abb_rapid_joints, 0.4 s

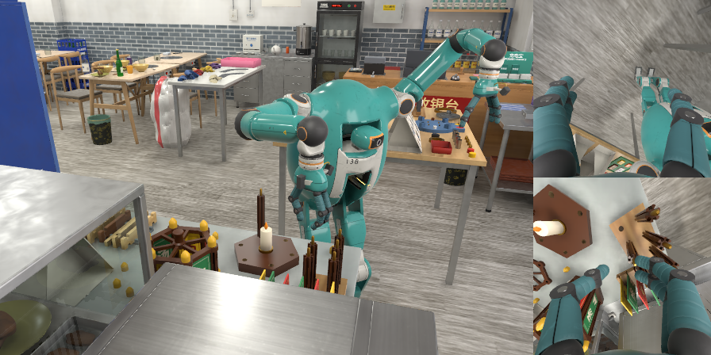R joints 85 73 -58 68 93 -101 -9, 535 -429 239, -1 1 -100, 91 41 -1, 35, tips 0 -27 146, 12 26 147, -12 25 146. L joints 5 137 21 109 -43 85 -61, 340 328 370, 0 0 -100, 0 -100 0, 126, tips 0 75 145, 12 -74 147, -12 -74 147. Torso joints 475. Base. Camera 1369 -887 756, -85 35 -39, 38 93 0
T_ROB_R: MoveAbsJ [84.8,72.9,-58.4,68.4,92.5,-101.0,-9.0], vmax, fine, tool0;
T_ROB_R: g_MoveTo 35.4;
T_ROB_R: Set_thumb [0.0,-27.0,145.5];
T_ROB_R: Set_index [11.5,25.7,146.5];
T_ROB_R: Set_middle [-11.5,25.5,146.4];
T_ROB_L: MoveAbsJ [4.8,136.5,21.1,108.7,-42.9,85.4,-60.5], vmax, fine, tool0;
T_ROB_L: g_MoveTo 126.1;
T_ROB_L: Set_thumb [0.0,75.1,145.4];
T_ROB_L: Set_index [11.5,-74.1,146.5];
T_ROB_L: Set_middle [-11.5,-74.1,146.5];
Set_torso [474.9];
Set_base [0.0,0.0,0.0];

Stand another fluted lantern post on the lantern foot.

T_ROB_R: MoveAbsJ [85.2,69.0,-59.5,62.9,89.8,-99.4,-8.8], vmax, fine, tool0;
T_ROB_R: g_MoveTo 35.5;
T_ROB_R: Set_thumb [0.0,-26.9,145.6];
T_ROB_R: Set_index [11.5,25.6,146.5];
T_ROB_R: Set_middle [-11.5,26.1,146.3];
T_ROB_L: MoveAbsJ [4.8,136.5,21.1,108.7,-42.8,85.4,-60.6], vmax, fine, tool0;
Set_base [0.0,-0.1,0.0];
